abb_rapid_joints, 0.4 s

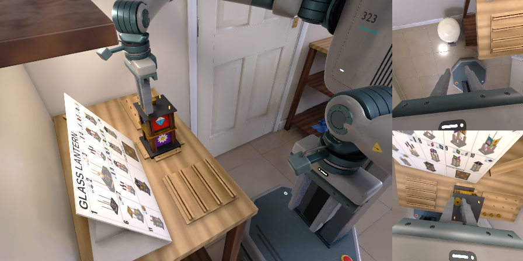R joints 98 54 -101 104 93 -84 46, 595 -331 209, 0 0 -100, 8 -100 0, 22. L joints 88 38 -94 138 85 -88 104, 407 140 178, 0 0 -100, 6 -100 0, 46. Torso joints 754. Base. Camera 719 265 630, -33 -67 -66, -90 45 -1
T_ROB_R: MoveAbsJ [98.1,53.6,-101.4,104.2,93.1,-83.9,45.6], vmax, fine, tool0;
T_ROB_R: g_MoveTo 22.4;
T_ROB_L: MoveAbsJ [88.0,37.9,-94.0,137.6,85.0,-87.9,103.5], vmax, fine, tool0;
T_ROB_L: g_MoveTo 45.5;
Set_torso [754.5];
Set_base [0.0,0.0,0.0];

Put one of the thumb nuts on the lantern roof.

T_ROB_R: MoveAbsJ [97.6,53.4,-101.4,103.6,93.3,-83.8,45.2], vmax, fine, tool0;
T_ROB_R: g_MoveTo 14.5;
Set_base [0.0,0.1,0.0];
